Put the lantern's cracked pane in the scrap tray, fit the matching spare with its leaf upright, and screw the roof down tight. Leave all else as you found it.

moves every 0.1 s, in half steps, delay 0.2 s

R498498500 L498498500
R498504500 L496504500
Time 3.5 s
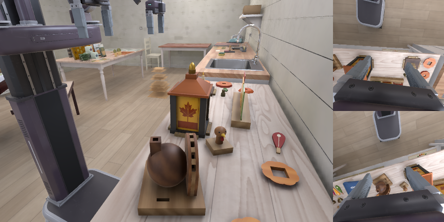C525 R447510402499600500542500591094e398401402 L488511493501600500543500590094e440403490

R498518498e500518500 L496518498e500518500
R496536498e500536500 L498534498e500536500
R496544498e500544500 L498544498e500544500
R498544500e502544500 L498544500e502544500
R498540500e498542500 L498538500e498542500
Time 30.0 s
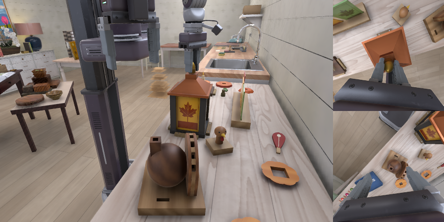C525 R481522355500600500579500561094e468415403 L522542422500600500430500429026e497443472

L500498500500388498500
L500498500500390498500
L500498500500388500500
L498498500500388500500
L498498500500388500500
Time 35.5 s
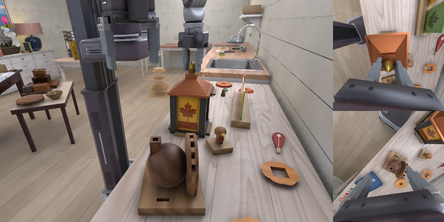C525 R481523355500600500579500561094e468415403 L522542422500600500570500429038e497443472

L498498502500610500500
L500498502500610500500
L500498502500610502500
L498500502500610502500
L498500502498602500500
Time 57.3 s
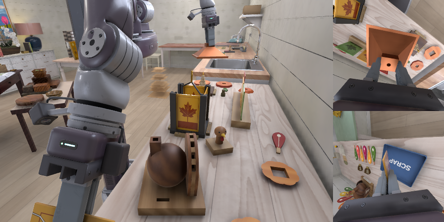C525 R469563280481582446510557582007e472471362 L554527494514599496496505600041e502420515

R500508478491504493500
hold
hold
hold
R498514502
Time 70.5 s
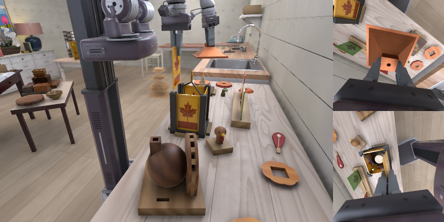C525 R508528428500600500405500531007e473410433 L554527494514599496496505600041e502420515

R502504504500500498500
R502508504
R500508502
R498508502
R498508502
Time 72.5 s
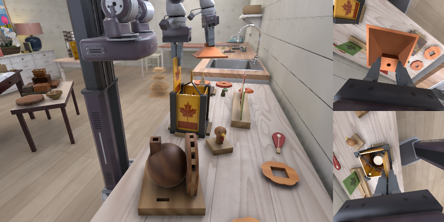C525 R508541428501600500405501531007e487417431 L554527494514599496496505600041e502419515

R498588500
R498586500
R496574500
R496558500
R496538500
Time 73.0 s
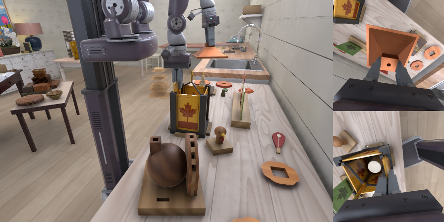C525 R508564428501600500405500531007e509437428 L554527494514599496496505600041e502419515

R498518502
R498506502
hold
hold
R498500498500500500510
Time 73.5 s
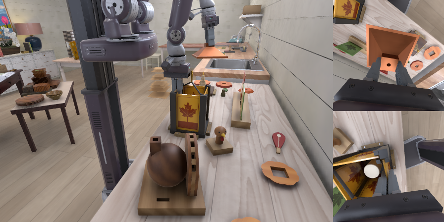C525 R508569428501600500405501531007e513442427 L554527494514599496496505600041e502419515

R498492498 L498496496
R498474500 L490492479498502500500
R496452500 L481488459498504500500
R494428497500502500500 L473484436498506500500
R487416489500506502500 L467482416498508500500
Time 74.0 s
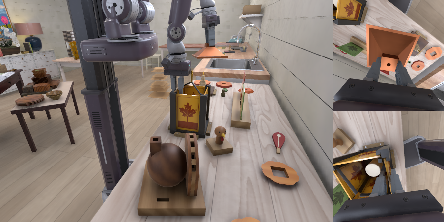C525 R508564428501600500405501531017e509437428 L553526490514599495497505600041e500419513

R469434462500514504500e442438473 L462484407498508500500
R448462436502524504500e459464443 L462486405498510500500e487504461
R439482421502532506500 L462490403498512500500
R437492417501532506500 L460492405498512500500
R435492419498530504500 L458492405500512500500
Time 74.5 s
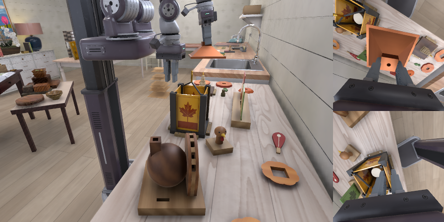C525 R499550416499600502411498546017e495423417 L543523465513599493506506600041e497420503

R433490419498530504500 L456494407500514500500
R433486417496530504500e432494458 L456496409502516498500
R433486419496530502500e429492466 L456500409502516498500
R433484419496528500500e436490459 L454504409502518498500e494514470
R433484421496526500500 L455510413504518498500
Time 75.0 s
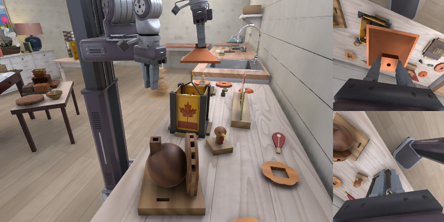C525 R482549394498600502428497569017e479422401 L532522439513599494519504598041e493425490

R435484423498524498500e440496479 L460528427506516498500
R440482427498522498500e440498499 L469544444504512498500
R453482444496516498500 L484546473500508500500
R465488465496512498500 L496540496
R481494484 L500522504
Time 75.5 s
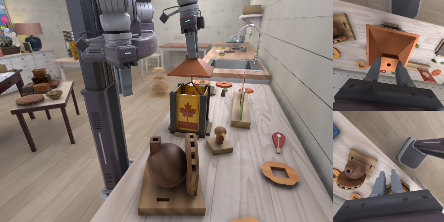C525 R466546374501600501443500582017e464421394 L523531422514599496531499595041e491435477

L500506504
R498498500
hold
hold
L500500504
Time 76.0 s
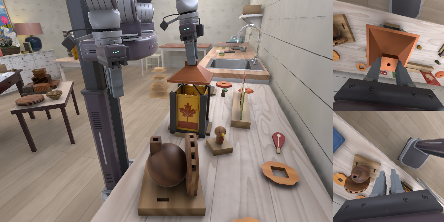C525 R464545372501600500445501584017e462421394 L523534422514599495531500595041e492436476

L500504504
L500506504
L500506502
L500508502
L498508502
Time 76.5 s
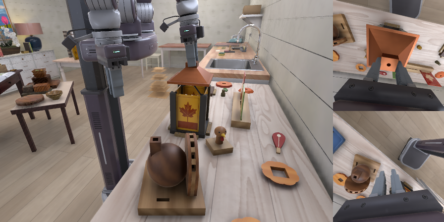C525 R464545372501600500445501584017e462421394 L523536422514599495531500595041e492437475

L498508502
L498508502
L498508502
L498508504
L500508504
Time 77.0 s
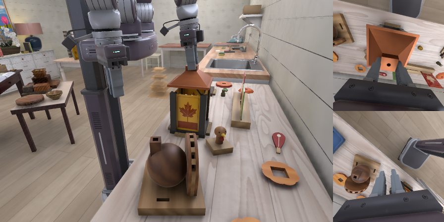C525 R464545372501600500445501584017e462421394 L523540422514599495531500595041e493439474

L500508502
L500508502
L498508502
L498508502
L498506502
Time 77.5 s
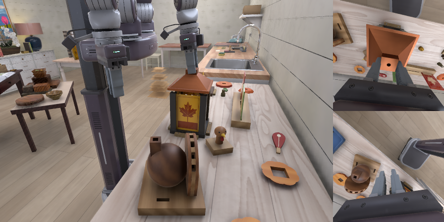C525 R464545372501600500445501584017e462421394 L523542422514599495531500595041e493440473

L500506502
L500508502
L498508502
L498508502
L498506502
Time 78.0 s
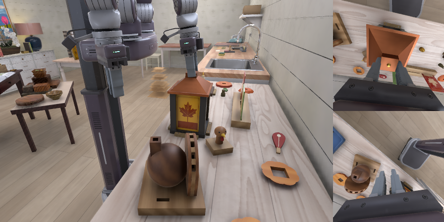C525 R464545372501600500445501584017e462421394 L523546422514599495531500595041e494443472

hold
hold
L500500502500500500518
L500494502
L500474502
L502454506498498500500
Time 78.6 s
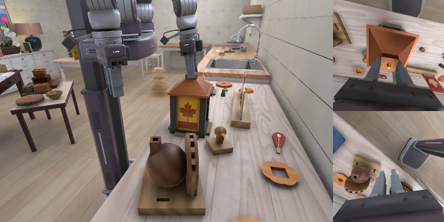C525 R464545372501600500445501584017e462421394 L523546422514599496531500595055e494443472

L514440523494492501500
L528442546492486501500
L540472569488478501500
L547510580488472503500
Re500502500 L545540583490472505500e536496527
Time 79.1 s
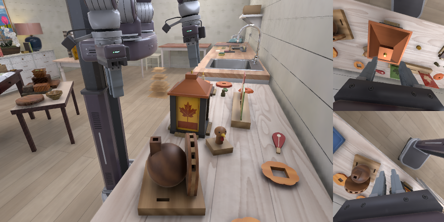C525 R464546372501600500445501584017e462421394 L526535426514599492526504596059e493434479

L537558579495472506500
L530568574499472508500
L526576568501472510500
L522582566503474510500
L519584563505476508500
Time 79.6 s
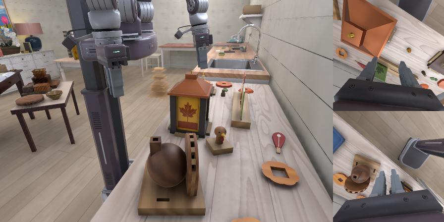C525 R464546372501600500445501584017e462421394 L538548449511599489497512599059e506437487

L515586559507476507500
L513588555507476507500
L510590553507478507500
L508584549507480507500
L507566540506484505500
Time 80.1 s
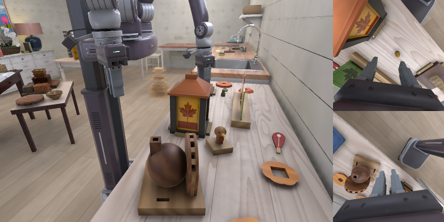C525 R464545372501600500445501584017e462421394 L543572465504600495473505596059e519454487

L504546526504488504500
L499524514
hold
L498498502502500498500
hold
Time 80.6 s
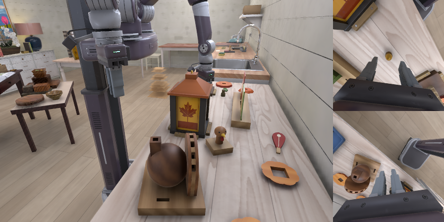C525 R464545372501600500445501584017e462421394 L544586472500600500463500593059e524463488

L500498500500500500500
hold
hold
L500516502500500500495
L500536502500500500488
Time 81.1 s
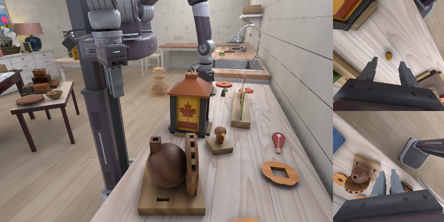C525 R464545372501600500445501584017e462421394 L544586472500600500463500593059e524463488

L500554504
L500560504
L500552502
L500536500
L500518502
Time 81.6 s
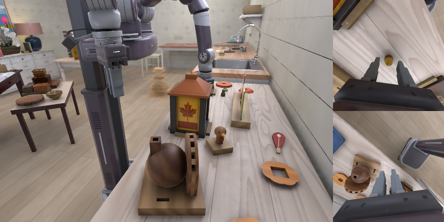C525 R464545372501600500445501584017e462421394 L545597472499600501463499593047e526473486

L498504502498500498497
hold
L498498502500500500460
L500498502500500500460
L500498500500500500490
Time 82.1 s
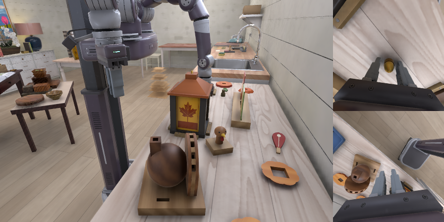C525 R464545372501600500445501584017e462421394 L545602472500600500463500593044e527478486

L500498502500500500490
L498494502500500500490
L498476500
L498452498500496500500
L493434493500486500500
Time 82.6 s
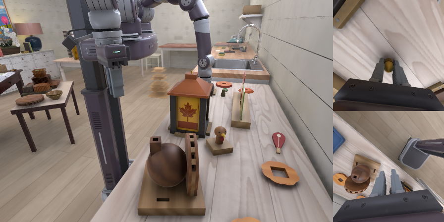C525 R464545372501600500445501584017e462421394 L545601472500600500463500593026e527478486

L487426483500474500500
L484428477500466500500
L484436475502464500500
L484442473502464500500
L486442473500464500500
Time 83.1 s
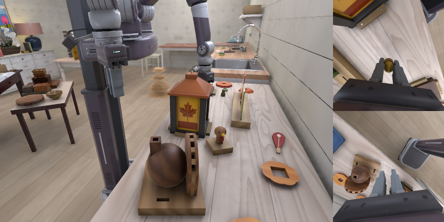C525 R464545372501600500445501584017e462421394 L542583468501600500444501583026e521460485

L486442471498464500500
L484442471500462500500
L481442469500462500500
L481444467500464500500
L481446465500464500500
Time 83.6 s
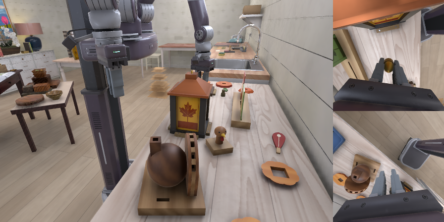C525 R464545372501600500445501584017e462421394 L538568460501600500419501559026e513448483

L481446463500464500500
L481446463500464500500
L481448461500464500500
L477452460498462500500
L476450454498462500500
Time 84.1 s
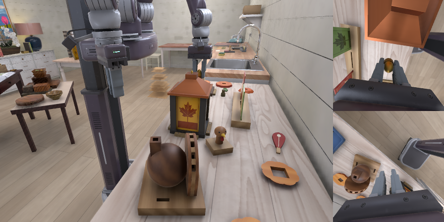C525 R464545372501600500445501584017e462421394 L534554451501600501405501531026e506441482

L476452452500464500500
L474456448500464500500
L469462444498464500500
L469466442498466502500
L474472450498474502500
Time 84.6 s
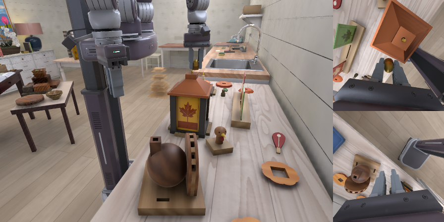C525 R464545372501600500445501584017e462421394 L527542437501600501400501497026e499436480

L481484463500482500500
L490492481500490500500
hold
L498498502
hold
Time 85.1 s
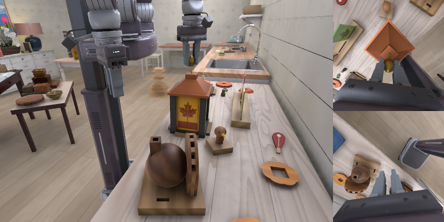C525 R464545372501600500445501584017e462421394 L521536425500600501403500475026e495437475

hold
hold
L500500500
L502504498
L504506496
L503504494
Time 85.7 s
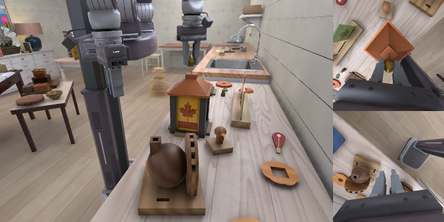C525 R464545372501600500445501584017e462421394 L521536425500600500403500475026e496438475

L503504494
L501506494
L501506494
L502506498
L500508502
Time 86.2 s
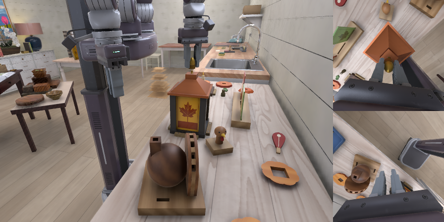C525 R464545372501600500445501584017e462421394 L522538423500600501403500475026e496440473

L498510502
L498510502
L500508502
hold
L500500502
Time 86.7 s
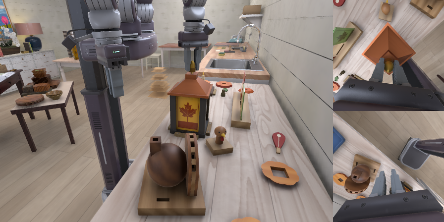C525 R464545372501600500445501584017e462421394 L522541423500600500403500475026e497442472

hold
hold
L500500502498546500500
L500502502498592500500
L500502502498608500500
L500502502500610500500
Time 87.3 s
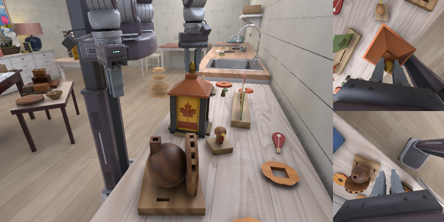C525 R464545372501600500445501584017e462421394 L522541423500600500400500508026e497442472

L500502502500610500500
L500502502500612502500
L498502502500612502500
L498502502500610502500
L498502502500610502500
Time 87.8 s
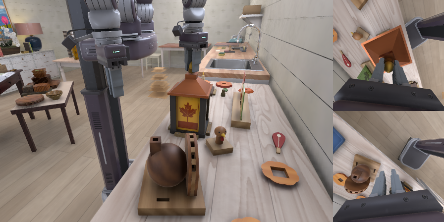C525 R464545372501600500445501584017e462421394 L522542423501600500448500585026e497442472

L498502504500610502500
L498502504500610502500
L498502504500610502500
L498502504500610502500
L498502504502612502500
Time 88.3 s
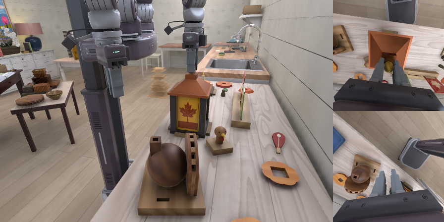C525 R464545372501600500445501584017e462421394 L522542422501600499555500583026e497442472

L498502504502610502500
L498502504500610502500
L501502506500612502500
L501502506500610502500
L501502506500610502500
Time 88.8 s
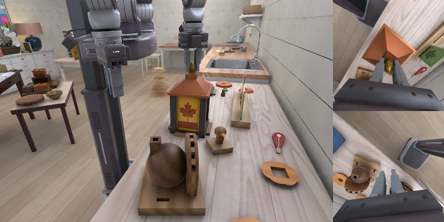C525 R464545372501600500445501584017e462421394 L522542422500600500600499494026e497442472

L501502506500610502500
L501502506500610500500
L500502504502610500500
L502502504502610500500
L502502504500612500500
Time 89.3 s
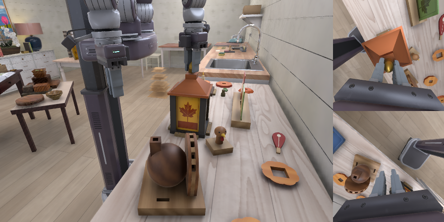C525 R464545372501600500445501584017e462421394 L522542422500600500546500411026e497442472

L502502504500610500500
L502502504500610502500
L502502504500610502500
L502502504500602500500
L502502502500564500500
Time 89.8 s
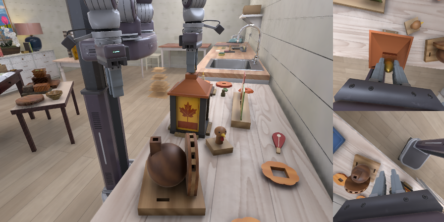C525 R464545372501600500445501584017e462421394 L522542423500600500446500416026e497442472

hold
L502502502500504500500
hold
hold
L500502502500498500512
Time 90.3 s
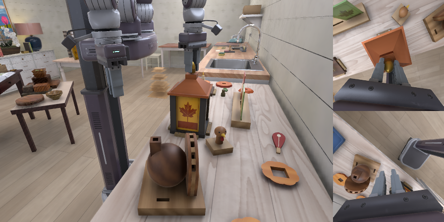C525 R464545372501600500445501584017e462421394 L522542423500600500424500435026e497443472

L500502500500492500500
L500500500500454500500
L500498502500412500500
L500498504500392498500
L500498502500390498500
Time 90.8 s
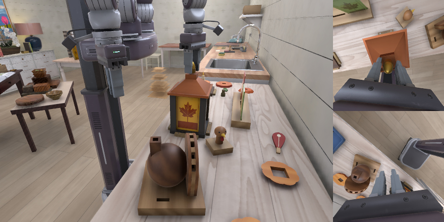C525 R464545372501600500445501584017e462421394 L522542422500600500450500413038e497443472

L498498502500390500500
L498498502500390500500
L500498502500390500500
L500498502500390500500
L500500502502390500500
